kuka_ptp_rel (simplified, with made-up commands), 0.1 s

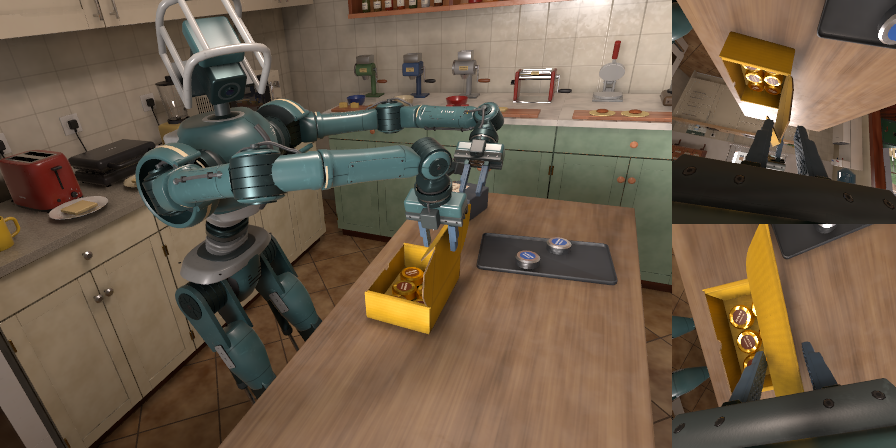R joints 107 16 -109 64 -59 72 -45, 577 -43 1046, 3 27 -96, 100 -5 2, 45. L joints 89 37 -83 54 -45 82 -77, 593 172 1076, -3 -77 -63, 100 -4 0, 28. Torso joints 412. Base. Camera 779 -832 1512, -44 78 -45, 89 45 -10

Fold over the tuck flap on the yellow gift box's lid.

R: PTP_REL {A1 0.06, A2 0.12, A3 0.01, A4 0.21, A5 -0.03, A6 -0.05, A7 0.08}
R: GRIP(36.3)
L: PTP_REL {A1 0.03, A2 0.10, A3 0.00, A4 0.24, A5 -0.02, A6 -0.09, A7 0.11}
